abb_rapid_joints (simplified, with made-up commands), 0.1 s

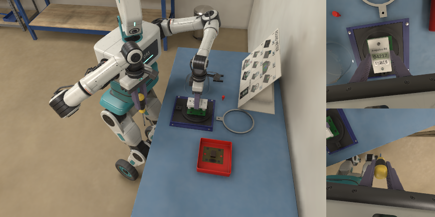R joints 137 59 -93 112 -52 114 -113, 320 -270 288, 0 1 -100, -11 -99 -1, 29. L joints 110 17 -103 96 -72 82 -82, 430 30 89, 0 0 -100, 39 -92 0, 53. Torso joints 322. Base. Camera 829 -788 1057, -40 53 -75, 82 56 -5
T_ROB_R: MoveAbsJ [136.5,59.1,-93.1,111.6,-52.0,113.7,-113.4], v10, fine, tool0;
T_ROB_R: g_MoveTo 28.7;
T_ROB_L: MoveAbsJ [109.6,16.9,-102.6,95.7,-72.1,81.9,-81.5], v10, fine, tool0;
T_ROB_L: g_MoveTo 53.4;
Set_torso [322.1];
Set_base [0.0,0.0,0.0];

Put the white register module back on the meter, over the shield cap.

T_ROB_R: MoveAbsJ [136.6,59.0,-93.1,111.6,-52.0,113.7,-113.4], v10, fine, tool0;
T_ROB_R: g_MoveTo 0.0;
T_ROB_L: MoveAbsJ [109.0,16.9,-103.0,95.9,-72.5,81.3,-81.5], v40, fine, tool0;
T_ROB_L: g_MoveTo 43.4;
